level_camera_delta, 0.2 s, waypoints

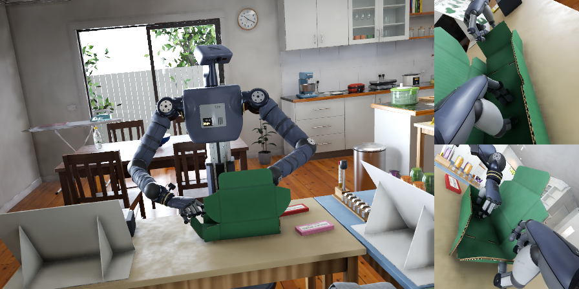R -132 597 1337, 44 88 -18, 81 -47 -34, 28, tips 18 18 107, 16 78 108, 6 44 74, -10 40 66, -22 39 59. L 82 642 1364, 0 100 -1, 95 0 31, 28, tips 15 -24 124, 24 -67 125, 6 -66 124, -10 -42 58, -21 -41 53. Base. Camera 659, -2 21 98, 100 9 0

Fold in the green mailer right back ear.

R460480470503501508499t499500500i500500500m500500500r500500499l501500499 L503519503501500500498t500497500i500500500m500498500r500500502l500501502 B500500500
